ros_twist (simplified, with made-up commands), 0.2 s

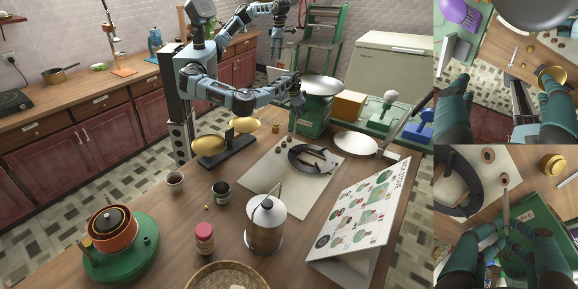R 593 -44 177, 34 16 -93, -45 90 0, 6, tips 19 -10 131, 19 12 132, -19 5 130, -19 -5 130. L 435 185 418, 0 0 -100, 0 -100 0, 112, tips 19 66 131, 19 -66 131, -19 -66 131, -19 66 131. Base. Camera 449 -1170 815, -22 76 -61, 97 24 -5

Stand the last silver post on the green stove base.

right_twist: {linear: {x: -0.070, y: -0.141, z: 0.126}, angular: {x: 0.04, y: 0.01, z: -0.44}}
right_gripper: {position: 0.000}
right_thumb: {thumb_x: 0.000, thumb_y: 0.000, thumb_z: 0.000}
right_index: {index_x: 0.000, index_y: 0.000, index_z: 0.000}
right_middle: {middle_x: 0.000, middle_y: 0.000, middle_z: 0.000}
right_ring: {ring_x: 0.000, ring_y: 0.000, ring_z: 0.000}
left_twist: {linear: {x: 0.000, y: 0.002, z: 0.000}, angular: {x: 0.00, y: 0.00, z: 0.00}}
left_gripper: {position: 0.112}
left_thumb: {thumb_x: 0.000, thumb_y: 0.000, thumb_z: 0.000}
left_index: {index_x: 0.000, index_y: 0.000, index_z: 0.000}
left_middle: {middle_x: 0.000, middle_y: 0.000, middle_z: 0.000}
left_ring: {ring_x: 0.000, ring_y: 0.000, ring_z: 0.000}
cmd_vel: {linear: {x: 0.000, y: 0.000}, angular: {z: 0.00}}
